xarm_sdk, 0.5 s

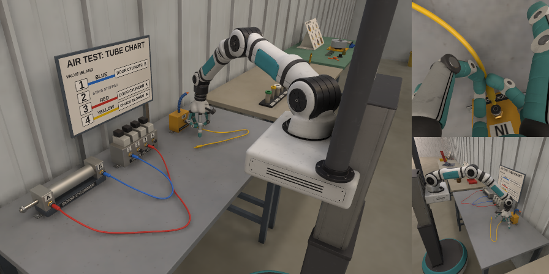R 648 -318 38, 1 7 -100, 95 32 3, 1, tips 0 -5 134, 89 -29 145, 11 10 132, -4 4 136, -92 -30 144. Base. Camera -104 882 771, 44 -75 -49, -85 -52 3
arm.set_servo_cartesian([648.2, -317.7, 38.3, 178.4, -3.7, 108.6])
arm.set_gripper_position(7)
arm.move_thumb(0.0, -5.1, 134.1)
arm.move_index(88.8, -28.6, 144.9)
arm.move_middle(11.0, 10.3, 132.4)
arm.move_ring(-4.2, 3.9, 135.8)
arm.move_little(-92.0, -30.3, 144.3)
base.move(0.0, 0.0, 0.0)

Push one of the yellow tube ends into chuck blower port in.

arm.set_servo_cartesian([660.7, -318.1, 38.9, 179.9, -4.1, 108.5])
arm.set_gripper_position(0)
arm.move_thumb(0.0, 5.2, 124.8)
arm.move_index(88.4, -28.8, 145.1)
arm.move_middle(4.7, 6.2, 127.0)
arm.move_ring(3.8, -6.1, 127.4)
arm.move_little(-91.6, -30.2, 144.4)
